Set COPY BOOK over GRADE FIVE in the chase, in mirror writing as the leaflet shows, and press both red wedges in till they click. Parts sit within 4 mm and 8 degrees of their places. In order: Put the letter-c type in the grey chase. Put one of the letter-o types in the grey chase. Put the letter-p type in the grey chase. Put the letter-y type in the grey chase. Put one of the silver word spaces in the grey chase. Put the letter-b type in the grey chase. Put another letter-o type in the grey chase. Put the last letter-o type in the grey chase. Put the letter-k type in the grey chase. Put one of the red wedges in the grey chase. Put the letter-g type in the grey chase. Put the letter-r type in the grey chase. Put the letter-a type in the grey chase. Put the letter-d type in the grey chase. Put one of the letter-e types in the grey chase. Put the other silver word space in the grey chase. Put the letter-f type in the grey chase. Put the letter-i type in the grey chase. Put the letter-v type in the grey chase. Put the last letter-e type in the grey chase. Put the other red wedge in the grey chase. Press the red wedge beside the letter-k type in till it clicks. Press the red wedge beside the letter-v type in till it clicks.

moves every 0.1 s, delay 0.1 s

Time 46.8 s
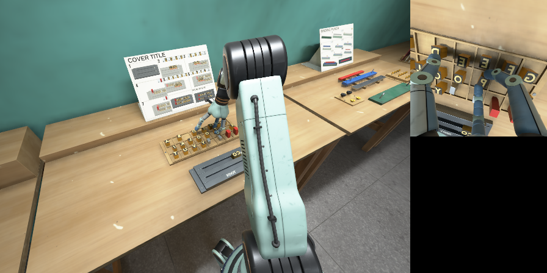C544 R507633404481598497597519517066t500418647i517510647m482510647e519530330

Ri493498498m508498498
Ri493499498m509499497
Ri492499498m510500497
Ri491500497m511501496
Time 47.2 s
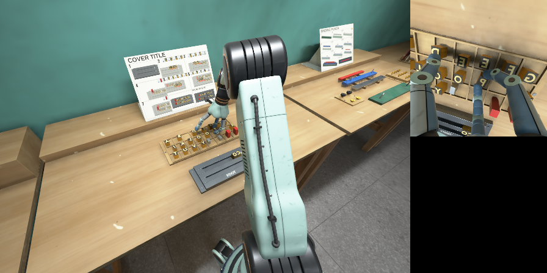C544 R507633404481598497597519517064t500418647i517508647m483508647e519530330

hold
R500499500
R501492498
R502484494501499500500
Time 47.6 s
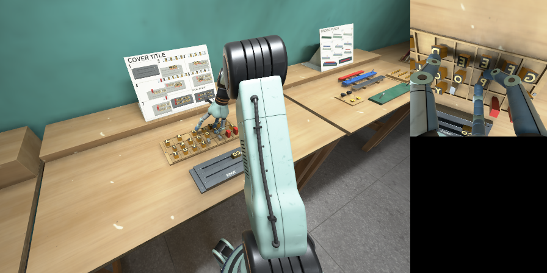C544 R507633404481598497597519517064t500418647i517509648m484509647e519529329

R506481481503496501500
R510482467504495501500
R513487456504494501500
R515491451504493502500
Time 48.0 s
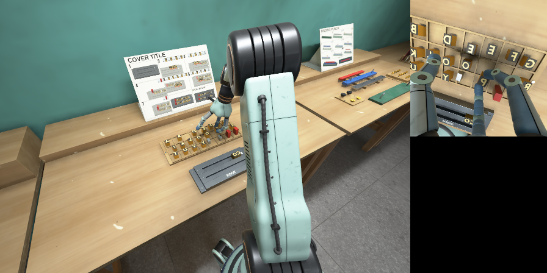C544 R510625394480598500595519524064t500418647i517509648m484510647e520519315

R516495450504493502500
R516498451504493502500
R516500453504493501500
R515501456504494501500
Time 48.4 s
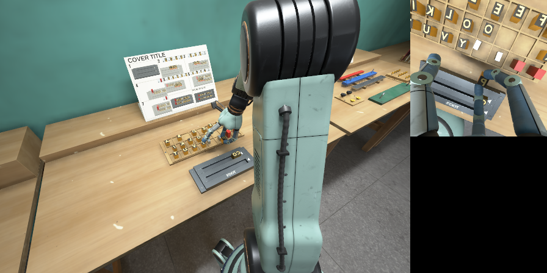C544 R516623375477597505592520533064t500418647i517509648m484510647e521512302

R511503467502495501500
R507504479501496501500
R503504490
R501503497
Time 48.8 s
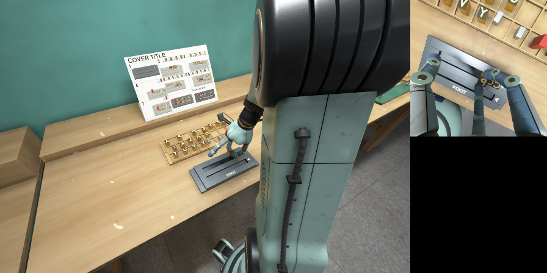C544 R521625360474596508589520542064t500418647i517509648m484510647e521509290

hold
hold
hold
R501506499503502502500
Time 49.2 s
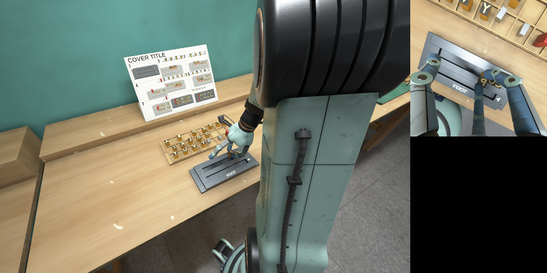C544 R521625359474596507589520542064t500418647i517509648m484510647e521509290

R502511499506503504500
R502510499505502503500
R500507500502501501500
R500505500
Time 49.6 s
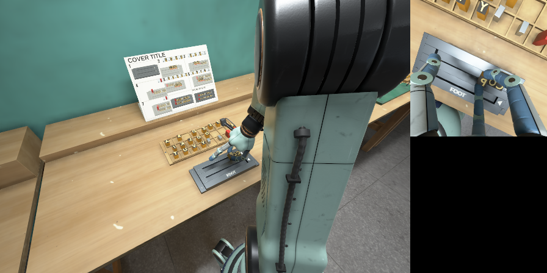C544 R522629359471595513589522540064t500418647i517509648m484510647e522509291

R500503499
R501502498
R501501497499500499500
R500501499495500497500
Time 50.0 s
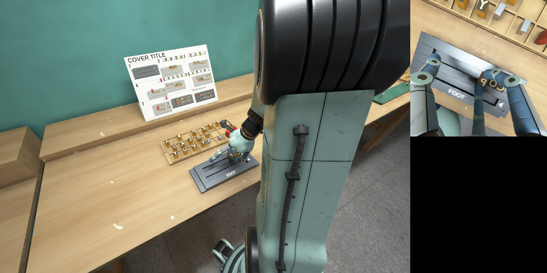C544 R522630359471595514589521540064t500418647i517509648m484510647e522509292

R499502502491500495500m509499496
R498504504488500494500m506499497
R499505505488500494500i491499497m504499498
R500504504492500496500m503499499
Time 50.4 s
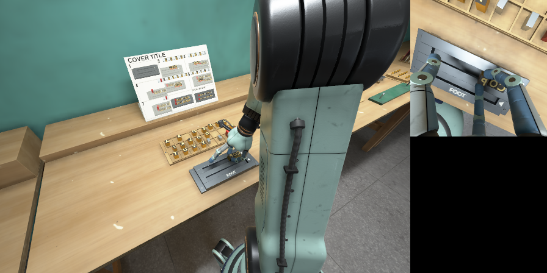C544 R522632360478598500591520537064t500418647i518510648m485510647e522511298

R501503502
Ri492499497
Rm504501499
Rm502501499
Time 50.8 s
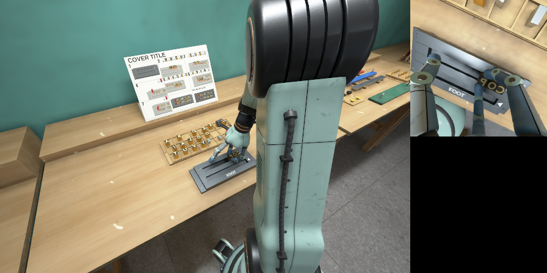C544 R522632360481598496591519537064t500418647i517509647m484509647e522512300

hold
Ri504503500m496502500
Ri504502500m497502499
Ri504502499m497502499
Ri505503500m496503500
